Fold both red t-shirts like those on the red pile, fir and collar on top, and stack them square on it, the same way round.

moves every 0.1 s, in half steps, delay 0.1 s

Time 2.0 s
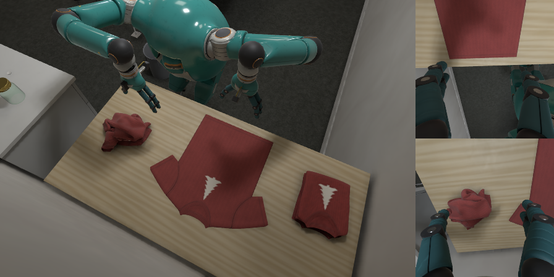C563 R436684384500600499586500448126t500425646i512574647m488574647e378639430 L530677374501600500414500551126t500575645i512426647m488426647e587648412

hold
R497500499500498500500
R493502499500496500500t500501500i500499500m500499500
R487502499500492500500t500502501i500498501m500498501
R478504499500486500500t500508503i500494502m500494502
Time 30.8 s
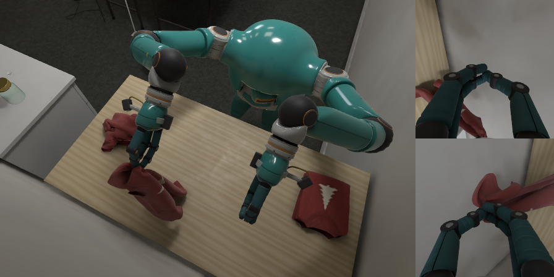C563 R458629301464557426525582552000t500495642i512504644m488507645e451635401 L523629269464558426475418448000t500502641i512497645m488497645e606634322

Lt500491495i500509496m500509496
Lt500498499i500504499m500504499
Lt500503502i500499501m500499501
Lt500507503i500496502m500496502
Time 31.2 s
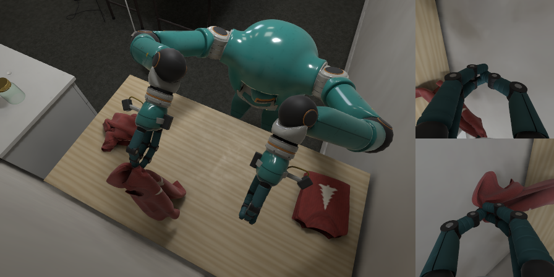C563 R458629301464557426525582552000t500495642i512504644m488507645e450635401 L523629269464558426475418448000t500501641i512497645m488498645e606634322

Li500497501m500497501
hold
Lt500502501
Lt500490495i500508496m500508496
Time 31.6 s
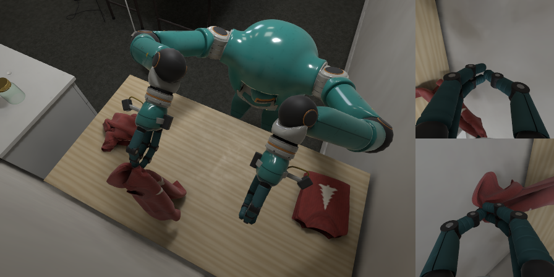C563 R458629301464557426525582552000t500495642i512504644m488507645e450635401 L523629269464558426475418448000t500507643i512494647m488495647e606634322

Lt500480489i500516491m500516491
Lt500478486i500519489m500519489
Lt500486492i500512494m500512494
Lt500494497i500506497m500506497
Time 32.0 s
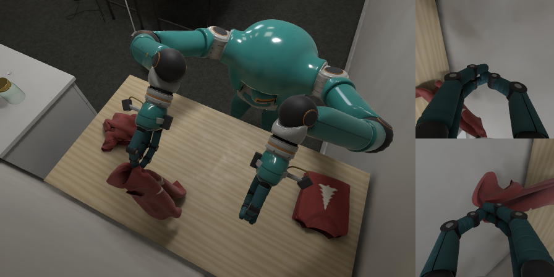C563 R458629301464557426525582552000t500495642i512504644m488507645e450635401 L523629269464558426475418448000t500500640i512499644m488499644e606634322

Lt500501500i500501500m500501500
Lt500507503i500496502m500496502
hold
hold
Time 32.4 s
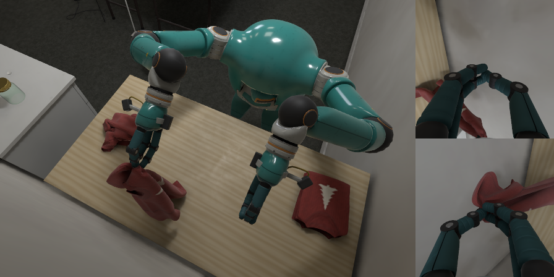C563 R458629301464557426525582552000t500495642i512504644m488507645e450635401 L523629269464558426475418448000t500503641i512496646m488496646e606634322

hold
Lt500495498i500504498m500504498
Lt500484492i500512494m500512494
Lt500477485i500519489m500519489
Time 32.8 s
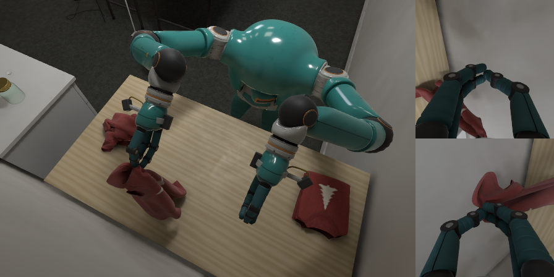C563 R458629301464557426525582552000t500495642i512504644m488507645e450635401 L523629269464558426475418448000t500503642i512497645m488497645e606634322

Lt500484491i500513493m500513493
R500498500498502496500 L501500502t500493496i500507497m500507497
R501498502497506493500 L502502504t500496497i500505498m500505498
R503496503498510490500 L502502505498500501500t500502500i500499500m500499500
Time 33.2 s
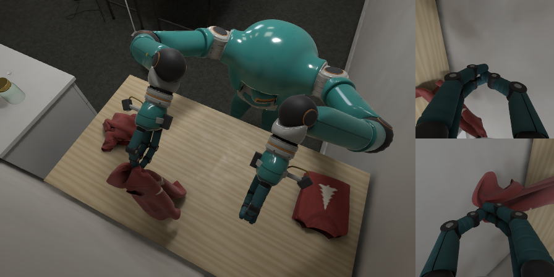C563 R458629301465558426527582551000t500495642i512504644m488507645e450635401 L523630270464558426475418448000t500501641i512498645m488498645e606634322

R504494505496512486500 L501504508t500511503i500491502m500490502
R504492505494516481500 L502506510498500501500t500514504i500488503m500488503e512496501
R504494505493518479500 L502506510t500514503i500488502m500488502
R507492506493518479500 L503504512498500501500t500508502i500493501
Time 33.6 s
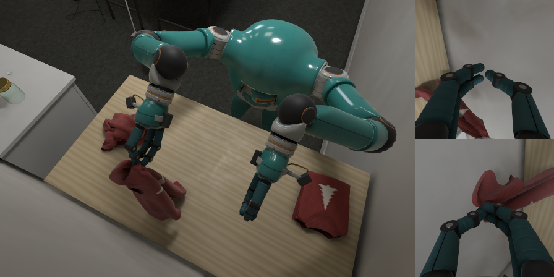C563 R458628302464559428542579544000t500495642i512504644m488507645e452634400 L523631271464556426475417450006t500512644i512489647m488489647e608634322

R505492506495520478500 L505508511498500501500t500505501i500495500m500495500
R505492506494520476500t500520488 L505508511498500501500t500502501
R507492506492520477500e508490499 L503506512498500501500t500503501i500497500m500497500
R504492505492520477500e508490499 L503506512t500502500
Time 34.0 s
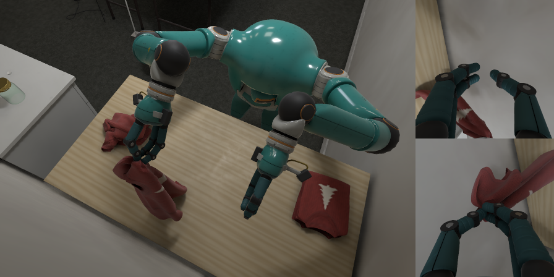C563 R460626303464562430563571531000t500495642i512504644m488507645e454633399 L524632274464555425476416451019t500519645i512483647m488482647e611635322

R504492505494520476500e508492499 L503508512498500501500t500503500i500497500m500497500
R506492504494518476500e507494497 L503508512496500502500
R504492505493518479500 L502508510t500503500i500496499m500497499
R505494506493520479500 L502508510498500501500i500498499
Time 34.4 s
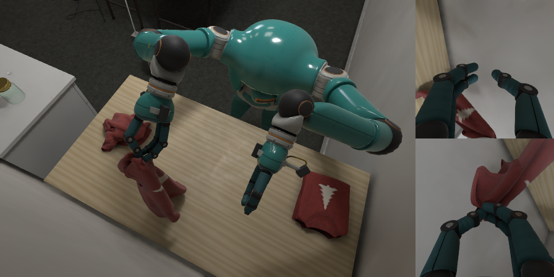C563 R461625304465565432576562520000t500495642i512504644m488508645e455631398 L525633276463553424477415452024t500521645i512480647m488480647e612635321

R505494506492520477500 L503508512t500503500i500496499m500496499
R506492504494520476500t500520488 L505508511498500501500m500497500
R506492504494520476500 L503506512t500504500i500496500m500496500
R506492504493520479500 L503506512499500503500
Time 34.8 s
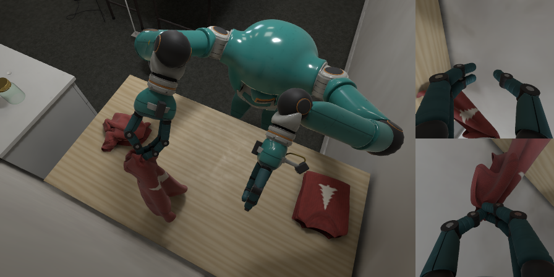C563 R462623305467568434589546502000t500495642i512503644m488508646e457630397 L525635279463552423477414454032t500525645i512476646m488476646e614636321

R504492505493520479500 L503508512498500501500t500504500i500496500m500496500
R504492505492518477500i500486493 L503508512498500501500
R506494504492520477500 L503508512498502501500t500504500i500496500m500496500
R503494503495522478500m500480490 L505508511498506501500
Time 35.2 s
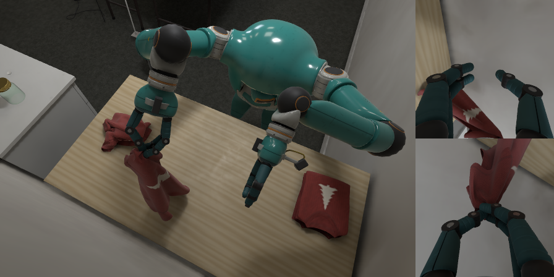C563 R463622306468569435594532488000t500497642i512497641m488508646e458630396 L526637281462550422478414455039t500529645i512472646m488473647e616637321

R505492502496522480500t500519489m500479490 L505508511498508501500t500504500i500496500m500496500
R506494504494522481500 L505508511499508503500
R506494504494522481500 L503508512499510503500t500504500i500496500m500496500
R503494503494524481500t500519488i500492496m500478489 L505510511498510501500
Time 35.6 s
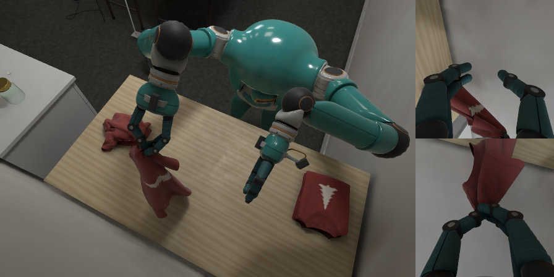C563 R464620307469572438594515469000t500498642i512496641m488509646e461629394 L527639284456549424476413458048t500533645i512468646m488468647e620639320

R505492502494524481500 L505510511496510502500t500504500i500496500m500496500
R505492502494522481500m500477489 L505508511496510502500
R506494504494522481500 L503508512498510501500t500504500i500495500m500495500
R504494505494522481500 L502510510498508501500
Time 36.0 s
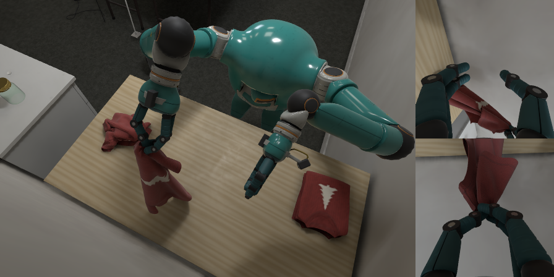C563 R465619308469573440588499453000t500498642i512496641m488509646e463627393 L527641287450547427474412461056t500537645i512464646m488464647e625641320

R505494502494522481500i500491495 L504510509498508501500t500504500i500495500m500495500
R505494502496524480500 L505510511499510503500m500497500
R505494502496524480500 L505510511499510503500t500504500i500496500m500496500
R505492502494522481500 L505510511498510501500
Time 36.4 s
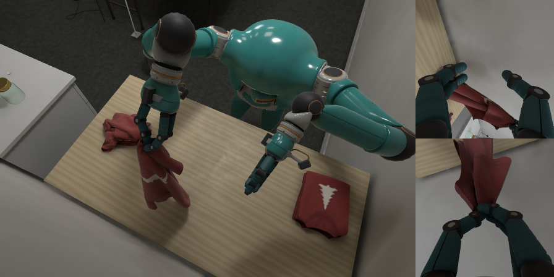C563 R466618308469575442579486440000t500498642i512496641m488509647e465626392 L528643289445545429473411464063t500541645i512460646m488460647e628643320

R505494502494522481500 L503510512498510501500t500504500i500496500m500496500
R505494502494522481500 L503510512498510501500
R505494502494522481500 L503510512498510501500t500504500i500496500m500496500
R505494502494522481500 L504508509499508503500
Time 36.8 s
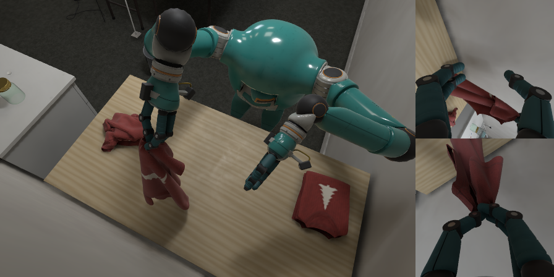C563 R467617309471577443565472429000t500498642i512496641m488509647e468625391 L529645292440544433471410468071t500544645i512456646m488456647e632645320

R504494500495520483500 L504510509499508503500t500504500i500497500m500496500
R503496501496516486500 L503508507498506501500
R503498501498512490500 L502506505500504500500i500498500
R501498502497508493500 L499504503500504500500
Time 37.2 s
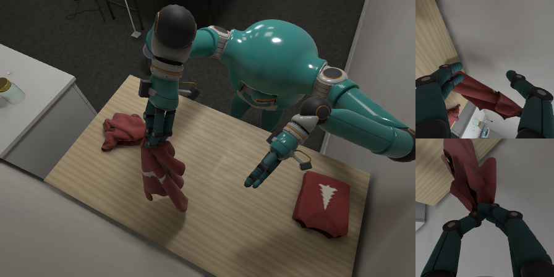C563 R468616309473579445550463422000t500498642i512496641m488509647e470624390 L529647294436542436470409470078t500548645i512453646m488453647e636646321

R500498500498504496500 L501502502
R500498500e501494506
hold
hold
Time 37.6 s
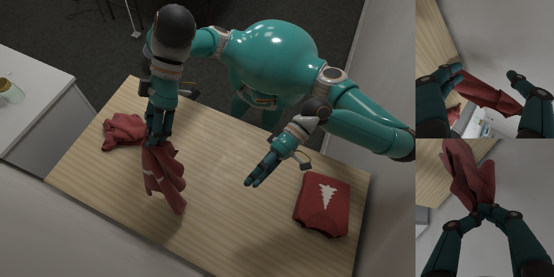C563 R468615309473579445547461421000t500498642i512496641m488509647e470624391 L529647294435542437470409470079t500549645i512452646m488452647e637647321

hold
L499500498
hold
hold
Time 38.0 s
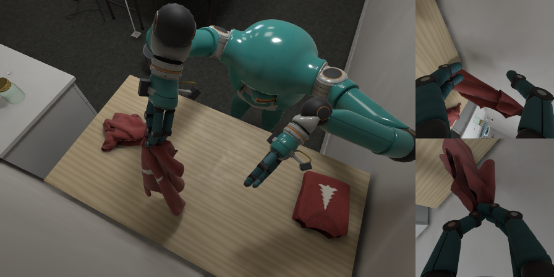C563 R468615309473579445547461421000t500498642i512496641m488509647e470623391 L529647294435542437470409470079t500549645i512452646m488452647e637647321

hold
hold
hold
hold
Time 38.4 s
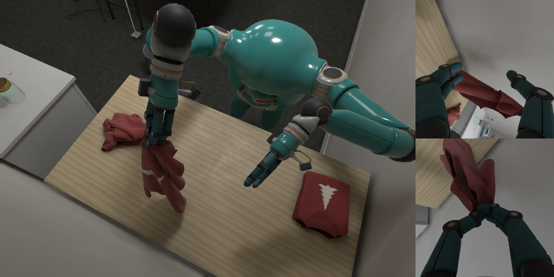C563 R469615309473579445547461421000t500498642i512496641m488509647e470623391 L529647294435542437470409470079t500549645i512452646m488452647e637647321

hold
L497500503501500502500
L496502506503498503500
L492504512507494506500
L487506519511492510500t500499500i500501500m500501500
L481510526515490515500e481496496
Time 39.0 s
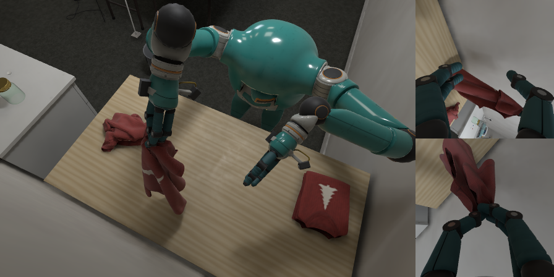C563 R469615309473579445547461421000t500498642i512496641m488509647e470623391 L528647295436542436473410467079t500549645i512452646m488452647e635647320

L478512529518488516500t500499500
L474512531519488518500t500495500i500503500m500503500
L473512532519488518500t500498500i500502500m500502500
L473514532521488517500t500497500i500504500m500503500
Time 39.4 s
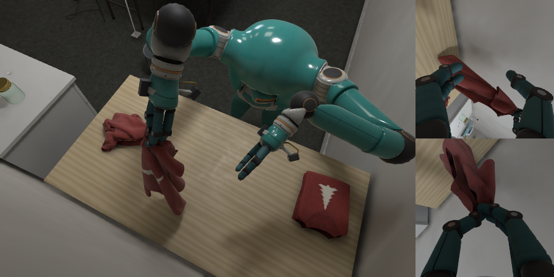C563 R469615309473579445547461421000t500498642i512496641m488509647e470623391 L523650301435542436487412454076t500547645i512454646m488453647e630647319

L472514530522486519500t500501500i500501500m500501500
L472514530522486519500t500501500
R500500500 L471514528519486518500t500499500i500501500m500501500
L470514526519486518500t500499500i500500501
